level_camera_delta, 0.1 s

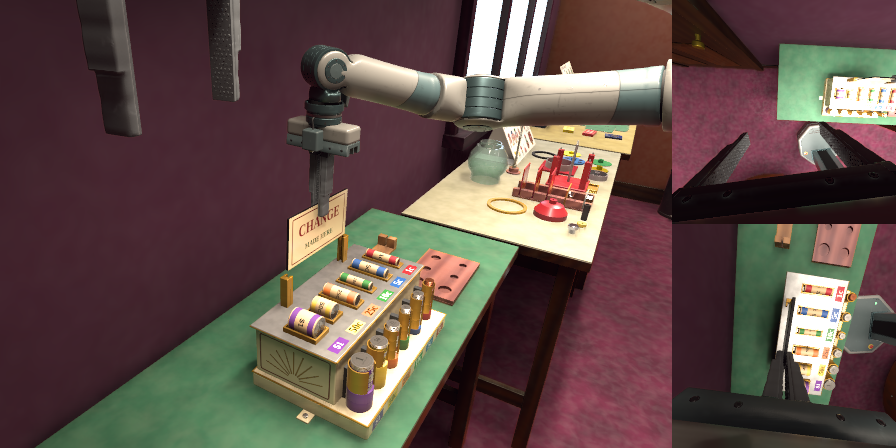R -16 383 880, -1 100 -3, 86 0 -52, 5. L -124 89 415, 0 100 0, 34 0 94, 128. Base. Camera 673, 2 43 90, 100 -4 0

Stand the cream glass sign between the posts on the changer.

R500504500500500500495 L500500500 B500500500
